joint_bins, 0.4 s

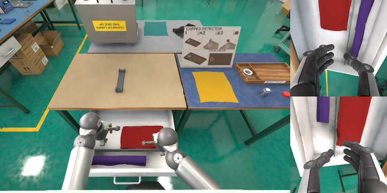R joints -6 16 -43 117 27 -90 9, 376 -78 789, 22 4 -97, 96 16 22, 25, tips 0 -22 145, 23 20 147, 0 21 146, -23 20 146. L joints -13 0 -3 120 -5 -97 8, 415 212 818, 17 0 -99, -99 0 -17, 25, tips 0 22 145, 23 -20 147, 0 -20 146, -23 -20 147. Torso joints 804. Base. Head 0 52. Camera 127 -1 1524, 62 0 -78, 0 -100 0

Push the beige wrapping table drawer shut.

133 141 101 135 129 127 147 51 128 128 128 128 128 128 128 128 128 128 128 128 128 128 128 129 128 128 128 51 128 128 128 128 128 128 128 128 128 128 128 128 128 128 128 128 128 128
